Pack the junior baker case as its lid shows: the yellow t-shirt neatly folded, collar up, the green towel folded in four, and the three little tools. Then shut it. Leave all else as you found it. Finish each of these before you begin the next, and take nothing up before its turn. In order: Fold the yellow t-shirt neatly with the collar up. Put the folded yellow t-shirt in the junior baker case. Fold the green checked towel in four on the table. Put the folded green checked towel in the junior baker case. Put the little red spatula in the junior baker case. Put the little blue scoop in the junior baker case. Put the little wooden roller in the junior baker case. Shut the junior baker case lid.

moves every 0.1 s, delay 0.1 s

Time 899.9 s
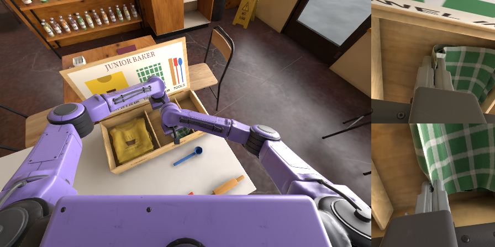C561 R482672330497600506590500544004e562611296 L465672365500600500590500544006e414591303 E500560

hold
hold
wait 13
R499501499 L498501500
R497503498 L497503499
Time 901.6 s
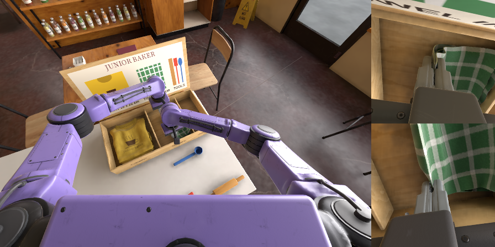C561 R482672330497600506590500544004e562611296 L465672365500600500590500544006e414591303 E500560

R495505497 L494505498
R493506496 L493506496
R491507496 L491507496
R490507495 L490507495
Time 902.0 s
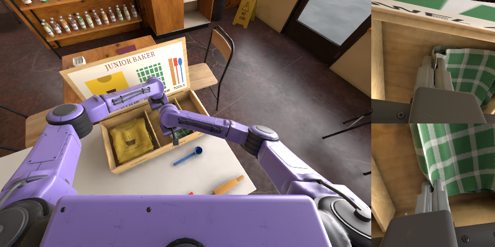C561 R480673329497600506590500544004e560612295 L463673364500600500590500544006e412591302 E500560

R490506495e490505496 L490506495
R489505495 L489505495
R490505495 L489505495
R490504495 L490504495
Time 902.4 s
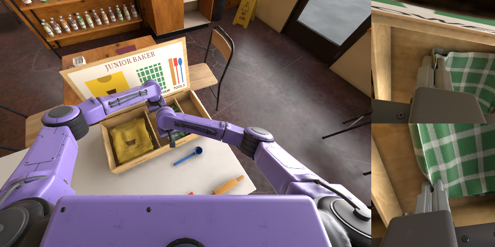C561 R477676327497600506590500544004e556613294 L459676362500600500590500544006e409591301 E500560

R491504495 L491503496
R493503497 L493502498
L496502499
hold
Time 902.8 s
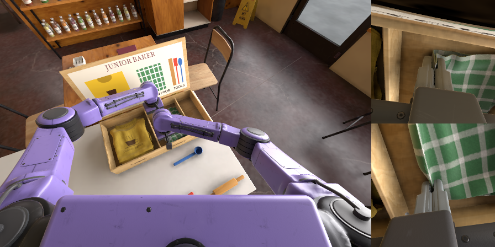C561 R474676326498600506590499544004e554613294 L457677361500600500590500544006e407591300 E500560

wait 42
L500500500
hold
hold
hold
hold
hold
hold
hold
hold
hold
hold
hold
hold
hold
hold
hold
hold
hold
hold
hold
hold
hold
hold
hold
hold
hold
hold
hold
hold
hold
hold
hold
hold
hold
hold
hold
hold
hold
R500502499500500500513 L500501500500500500511
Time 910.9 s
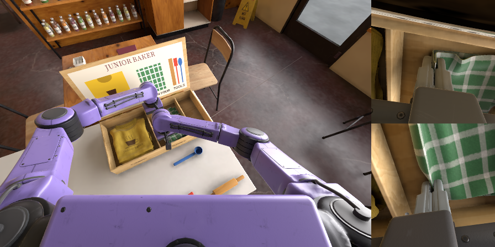C561 R474676326498600506590499544004e554613294 L456677361500600500590500544006e407591300 E500560

hold
R500501500
hold
L500499500
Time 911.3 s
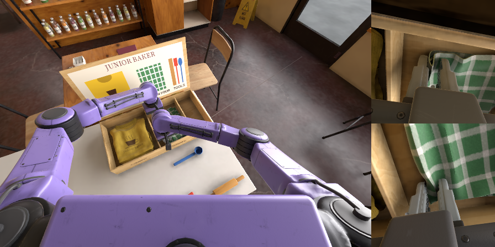C561 R474677326498600506590499544017e554613294 L456677361500600500590500544017e407591300 E500560

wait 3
R499499499499500502500 L499499499499500502500
R498498499499500504500 L498498499498500504500e504503500
R497497498498500506500 L497497498497500506500
R495496498497499507500 L496497498497500507500
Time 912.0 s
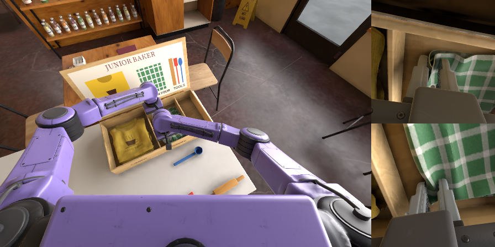C561 R473677325495600505590502544017e555614294 L456676361497600498590503544017e408592300 E500560

R494496497496499509500 L495497497496500509500
R493497497495500510500e508507495 L493497497496500510500
R492498496495500510500 L492497496496500510500
R492498496495500510500 L492497496496500510500
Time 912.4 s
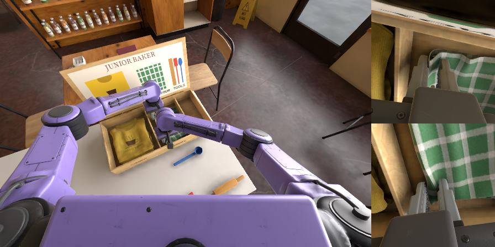C561 R471675324484599500589514544017e558616293 L454675360487599494589515543017e412591302 E500560

R494494497497500508500 L494494497496500508500
R497490498498500506500 L496489499497500506500
R498481499 L498481500
R500474500500500499500e501492506 L500474499500500499500
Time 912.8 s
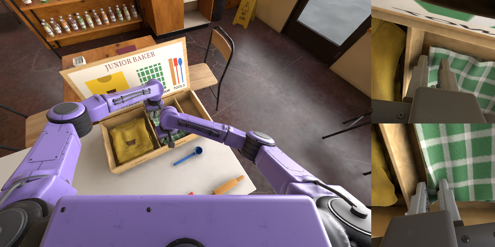C561 R469673323475597497587524543017e560616292 L451673359478597490587525543017e414588304 E500560

R502470501501500496500e498489509 L502470500502500496500
R503470501502500494500e497487510 L503470501502500494500
R504471502503500494500e497485511 L505471502503500494500
R506471503503500493500e497484511 L507471503502500494500
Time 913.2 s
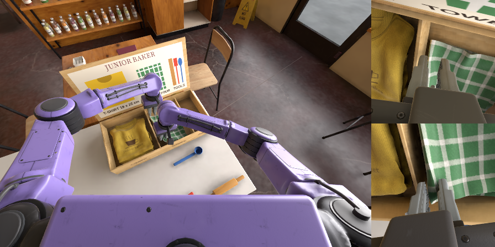C561 R470662324479598498588520544017e560611296 L452662359482598492588520543017e409583303 E500560

R508472504503500493500 L508473504502500494500
R508475504502500494500 L509475504502500494500
R507480503502500495500 L507479504502499495500
R506485502501500496500 L506484502502500496500e496498499
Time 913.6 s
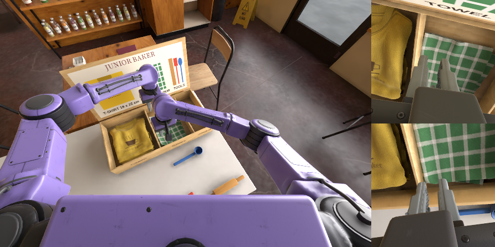C561 R472653325486599502589512544017e560605300 L455653360489599495589512543017e406579302 E500560

R504491502 L504491501e498501499
Le498500499
hold
hold
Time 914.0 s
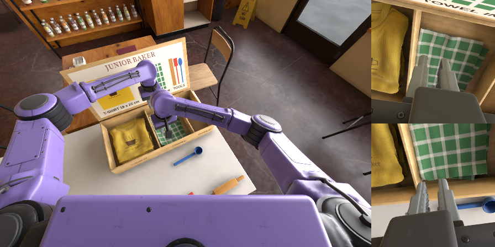C561 R474650326489599502589509544017e560603301 L456650361492600497590509543017e405579302 E500560

R500499500
R500499499 L500499500
R500494499e500497498 L500494500e501496500
R500487500e500489498 L500486500e501488500
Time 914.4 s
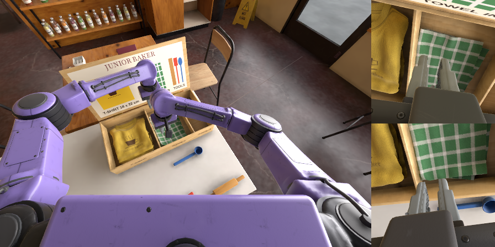C561 R474649326489599502589509544017e560603301 L456649361492600496590509543017e405578302 E500560

R500478500e500480499 L500478500e500479500
R500474500e500475500 L500474500e500475500
R500475499e500475500 L500475500e501475500
R500482500e500480499 L500482500e501481500
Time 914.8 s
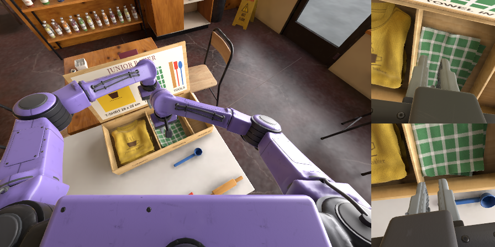C561 R474649326489599502589509544017e559602301 L456649361492600496590509544017e405577302 E500560

R500491500 L500491500
hold
hold
hold
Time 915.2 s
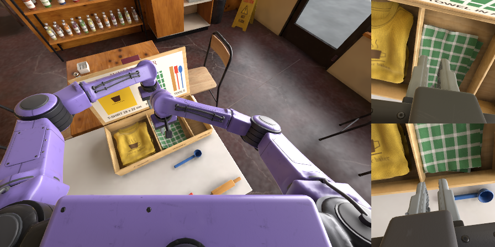C561 R474650326489599502589509544017e559604300 L456650361492600496590509544017e405579302 E500560

hold
R503502494501497500517 L495498496501503499523
R506504489501493500500 L488497492502506498500
R509508481502488499500 L480495488503510496500
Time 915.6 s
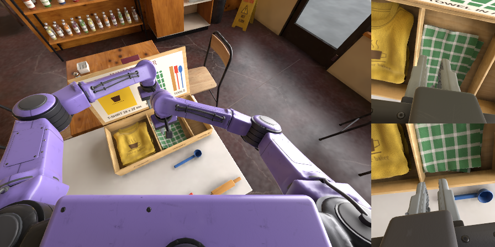C561 R474650324489599503588508547034e561604300 L454649360493600498591507541040e402579300 E500560

R510510476502484499500e514510494 L474494485503513495500
R512512472502481499500e515512492 L470493482504516494500
R514513470501480499500e516513491 L468492480504518493500
R514513470502479498500e516511491 L467492480505518493500
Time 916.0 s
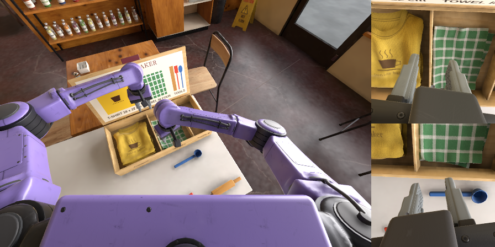C561 R479654315489599503575506565034e566608298 L445647354500600503597499523040e388578291 E500560

R514513470502479498500e515510492 L467492481505518493500
R513513471502479498500e514509492 L469493482504519493500
R512512473502479499500e513508492 L470494483504519493500
R512512474501479499500e512507492 L472493485505519493500
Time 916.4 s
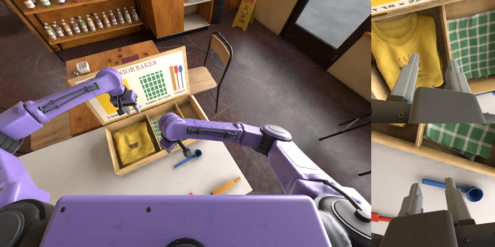C561 R483659304491600503556503583034e572612295 L433644348511599508599489500040e376578278 E500560

R511511476502479499500e511506492 L473494485505518493500
R510510477502479498500e509506493 L476494487504518493500
R509509480502480499500e508505493 L477495488503515493500
R509508482501483499500e508505494 L479495490499505493500
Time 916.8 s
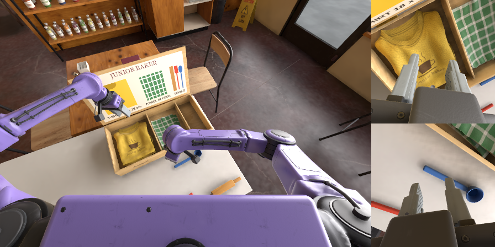C561 R487663296491600503532500595034e575614292 L424642343521597510596481477040e370577266 E500560

R508508483500487500500e508505494 L480496491494494492500
R507508483500490500500e507505494 L482496492490486492500
R506508484500491500500e506504494 L482496493489483492500
R504507484500491500500e504504495 L483496493488483493500
